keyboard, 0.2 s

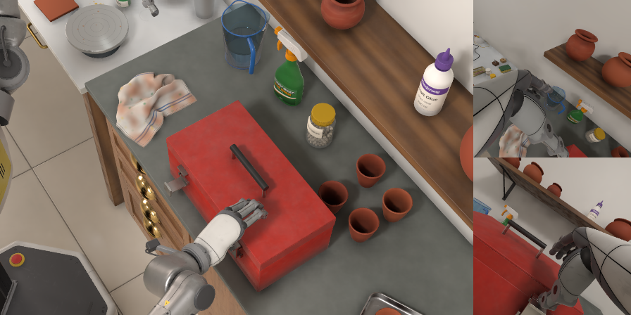R 29 1443 744, 44 77 45, 56 -63 53, 77, tips 11 5 133, 25 97 135, 6 98 135, -11 98 131. L -145 1182 1158, 71 67 -22, -8 -23 -97, 104, tips 9 10 133, 25 -112 135, 7 -113 135, -11 -113 131. Camera 1621, 1 85 53, 100 -1 0

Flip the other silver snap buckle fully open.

R> a6 f7 s5 i1 l1
